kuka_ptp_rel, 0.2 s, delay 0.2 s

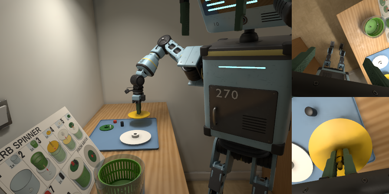R joints 55 131 -91 122 98 -46 51, 80 -604 91, 1 -1 -100, -89 -45 0, 15. L joints 142 -10 -118 25 -41 115 -145, 486 30 530, 1 0 -100, 0 -100 0, 110. Torso joints 512. Base. Camera 915 214 493, -72 -65 -25, -66 75 -5

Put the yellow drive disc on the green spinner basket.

R: PTP_REL {A1 -1.82, A2 -2.23, A3 5.56, A4 3.22, A5 -2.10, A6 -2.14, A7 9.65}
R: GRIP(0.0)
L: PTP_REL {A1 0.14, A2 0.21, A3 0.05, A4 0.46, A5 0.06, A6 -0.16, A7 0.18}
